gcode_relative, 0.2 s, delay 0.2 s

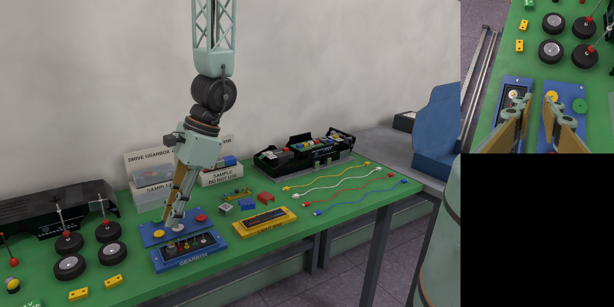R 535 487 888, 0 41 -91, 100 -1 0, 22. Camera -132 631 1362, 82 -40 -41, -45 -89 -4

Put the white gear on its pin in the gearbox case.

G91 G1 X5.3 Y-2.1 Z-13.7
